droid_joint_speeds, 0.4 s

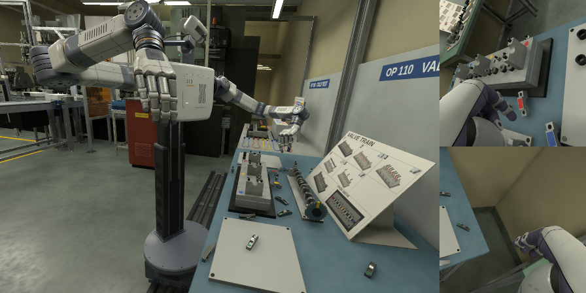R joints 95 75 -75 106 -110 84 -133, 545 -420 1207, 0 0 -100, 95 -30 0, 96, tips 15 -12 123, 21 106 124, 4 106 125, -13 107 122, -28 104 102. L joints 32 62 -30 93 104 -84 -91, 485 333 981, 20 -7 -98, 24 97 -2, 19, tips 15 -23 125, 15 -71 126, 7 -43 74, -10 -40 66, -21 -38 59. Torso joints 781. Base. Camera 939 -646 1270, -67 69 -28, 71 71 7

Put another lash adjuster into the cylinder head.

[0.00, 0.00, 0.00, 0.00, 0.00, 0.00, 0.00, 0.00, 0.000, 0.000, 0.000, 0.000, 0.000, 0.000, 0.000, 0.000, 0.000, 0.000, 0.000, 0.000, 0.000, 0.000, 0.000, -0.05, 0.02, 0.11, -0.68, 0.06, -0.15, -0.81, 0.80, 0.000, 0.000, 0.000, 0.000, 0.000, 0.000, 0.000, 0.000, 0.000, 0.000, 0.000, 0.000, 0.000, 0.000, 0.000, 0.000, 0.000, 0.000, 0.000]
